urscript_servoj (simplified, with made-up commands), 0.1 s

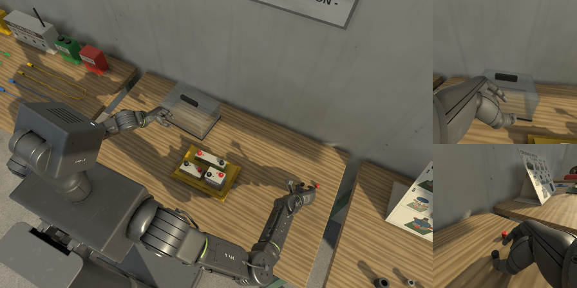R joints 8 48 -20 71 0 -27 121, 555 -503 30, 66 25 -71, 36 -93 0, 19, tips 13 17 104, 13 61 105, 5 37 62, -8 33 56, -18 33 50. L joints 15 36 -36 119 15 -56 87, 510 92 167, 25 -65 -72, -93 -36 0, 16, tips 13 -19 105, 13 -59 106, 5 -37 62, -8 -34 55, -18 -33 50. Torso joints 830. Base. Camera -30 -397 1187, 45 23 -86, 46 -89 0
right: servoj([0.1361, 0.8332, -0.3512, 1.2417, 0.0036, -0.4632, 2.1140])
right: rq_move(195)
right: set_thumb([0.013, 0.017, 0.104])
right: set_index([0.013, 0.061, 0.105])
right: set_middle([0.005, 0.037, 0.062])
right: set_ring([-0.008, 0.033, 0.056])
right: set_little([-0.018, 0.033, 0.050])
left: servoj([0.2666, 0.6230, -0.6224, 2.0760, 0.2661, -0.9850, 1.5182])
left: rq_move(205)
left: set_thumb([0.013, -0.019, 0.105])
left: set_index([0.013, -0.059, 0.106])
left: set_middle([0.005, -0.037, 0.062])
left: set_ring([-0.008, -0.034, 0.055])
left: set_little([-0.018, -0.033, 0.050])
set_torso([0.830])
set_base([0.000, 0.000, 0.0000])

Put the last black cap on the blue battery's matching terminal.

right: servoj([0.2002, 0.7715, -0.3701, 1.1437, -0.0269, -0.4306, 2.0928])
left: servoj([0.2657, 0.6236, -0.6221, 2.0775, 0.2657, -0.9848, 1.5186])
left: set_thumb([0.013, -0.020, 0.105])
left: set_middle([0.005, -0.037, 0.061])
left: set_little([-0.017, -0.033, 0.050])
set_base([0.000, 0.000, 0.0002])
